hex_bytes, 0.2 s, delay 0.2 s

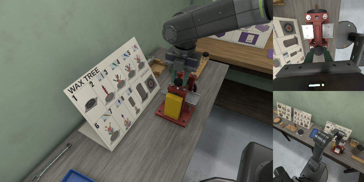R 141 422 486, 0 100 0, 86 0 -51, 33. Camera 626, -3 69 72, 100 5 0

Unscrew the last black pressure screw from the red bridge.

8008008007FE8072A8C89
